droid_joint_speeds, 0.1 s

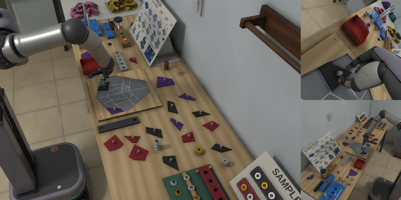R joints 111 16 23 98 27 -21 -121, 437 -18 41, 0 -1 -100, 0 100 -1, 9, tips 13 24 105, 13 55 105, 6 37 62, -8 34 55. Torso joints 826. Base. Camera 293 -1203 1002, 23 69 -68, 95 -32 -1

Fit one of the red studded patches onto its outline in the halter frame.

[0.35, 0.91, -0.35, 0.55, 0.03, 0.51, -0.01, 0.89, 0.000, 0.000, 0.000, 0.000, 0.000, 0.000, 0.000, 0.000, 0.000, 0.000, 0.000, 0.000, 0.000, 0.000, 0.000, 0.00]
